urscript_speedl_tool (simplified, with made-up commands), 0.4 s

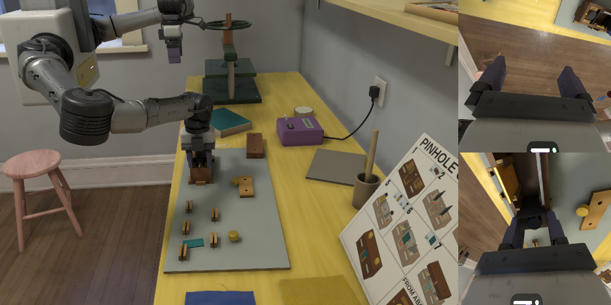R -102 530 982, 0 100 0, 100 0 1, 43. L -189 286 1283, 0 100 0, 6 0 -100, 94. Base. Camera 607, -1 46 89, 100 3 0

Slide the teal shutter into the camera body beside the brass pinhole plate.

right: speedl(in_tool([-0.013, 0.000, -0.037, 0.02, -0.03, 0.06]), a=5)
right: rq_move(137)
left: speedl(in_tool([0.000, 0.000, 0.000, 0.00, 0.00, 0.00]), a=5)
left: rq_move(0)
set_base([0.000, 0.000, 0.000])
